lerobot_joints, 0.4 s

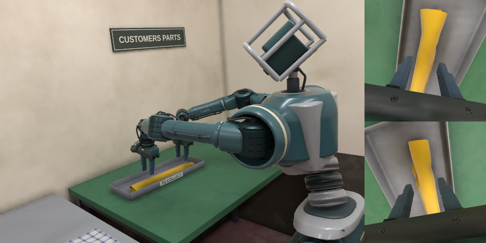R joints 95 7 -109 51 -81 72 -42, 624 -67 82, 15 -1 -99, -99 7 -15, 44. L joints 95 15 -110 51 100 -72 -59, 640 143 83, 14 0 -99, 99 -7 14, 44. Torso joints 349. Base. Camera -366 935 571, 68 -70 -22, -73 -67 -10
{"right_j1.pos": 94.6, "right_j2.pos": 6.9, "right_j3.pos": -109.4, "right_j4.pos": 50.9, "right_j5.pos": -80.7, "right_j6.pos": 72.3, "right_j7.pos": -42.5, "right_grip.pos": 40, "left_j1.pos": 94.7, "left_j2.pos": 14.8, "left_j3.pos": -109.9, "left_j4.pos": 51.0, "left_j5.pos": 100.5, "left_j6.pos": -71.9, "left_j7.pos": -58.7, "left_grip.pos": 40, "t1.pos": 349.1, "forward.pos": 0.0, "left.pos": 0.0, "turn_left.pos": 0.0}

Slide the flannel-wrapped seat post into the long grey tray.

{"right_j1.pos": 104.3, "right_j2.pos": 13.1, "right_j3.pos": -109.4, "right_j4.pos": 66.9, "right_j5.pos": -77.6, "right_j6.pos": 76.2, "right_j7.pos": -34.5, "right_grip.pos": 40, "left_j1.pos": 104.2, "left_j2.pos": 21.8, "left_j3.pos": -109.7, "left_j4.pos": 67.4, "left_j5.pos": 102.0, "left_j6.pos": -76.5, "left_j7.pos": -50.7, "left_grip.pos": 40, "t1.pos": 348.9, "forward.pos": 0.0, "left.pos": 0.1, "turn_left.pos": 0.0}
